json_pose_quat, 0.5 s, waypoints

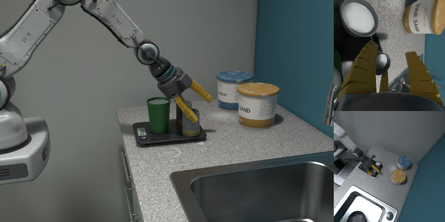R 632 -1 90, 62 0 -79, 79 0 62, 74. Camera 330 -1017 477, 19 92 -34, 98 -21 -3
{"arm": {"position": [0.632, -0.001, 0.090], "rotation": [0.231, 0.669, 0.668, 0.229], "gripper": 0.074}}

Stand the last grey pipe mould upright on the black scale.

{"arm": {"position": [0.598, -0.001, 0.167], "gripper": 0.073}}
